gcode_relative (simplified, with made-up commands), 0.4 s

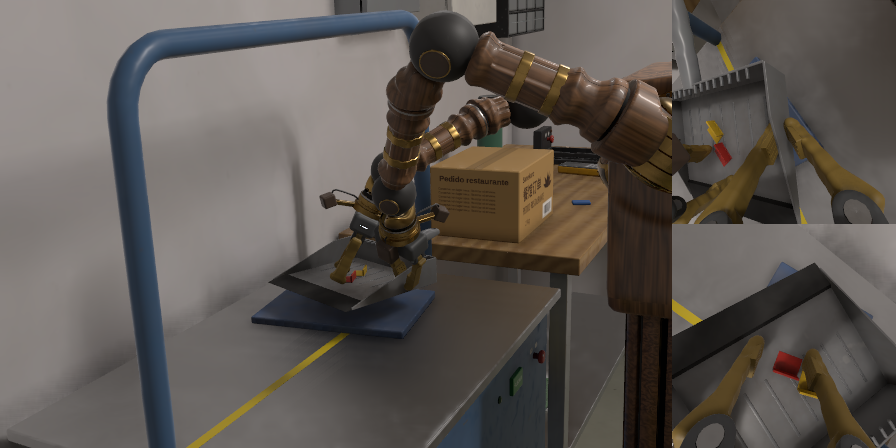R 621 111 96, 43 18 -88, 38 -92 0, 50. L 486 115 94, 14 -47 -87, -93 25 -28, 3. Camera -117 1375 581, 49 -83 -26, -87 -50 -5

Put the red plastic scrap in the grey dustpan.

T1 G91 G1 X-23.2 Y-20.4 Z39.9
T2 G91 G1 X6.9 Y-12.9 Z-7.5 A-0.2 B0.0 C8.2 S0.0
